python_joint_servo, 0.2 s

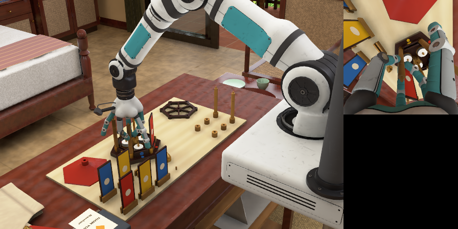R joints 1 55 84 -1 41 80, 653 -9 123, 1 -1 -100, 17 -98 1, 14, tips 0 -15 146, 89 -29 145, 9 13 146, -8 12 145, -89 -29 145. Torso joints 759. Base. Camera -240 844 875, 56 -67 -49, -78 -62 -4
arm.servo_j([0.012, 0.967, 1.467, -0.013, 0.710, 1.394])
arm.gripper.move(0.014)
arm.move_thumb(0.000, -0.015, 0.146)
arm.move_index(0.089, -0.029, 0.145)
arm.move_middle(0.009, 0.013, 0.146)
arm.move_ring(-0.008, 0.012, 0.145)
arm.move_little(-0.089, -0.029, 0.145)
torso.move(0.759)
base.move(0.000, 0.000, 0.000)

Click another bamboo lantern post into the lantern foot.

arm.gripper.move(0.018)
arm.move_thumb(0.000, -0.017, 0.145)
arm.move_index(0.089, -0.028, 0.146)
arm.move_middle(0.011, 0.014, 0.146)
arm.move_ring(-0.009, 0.014, 0.146)
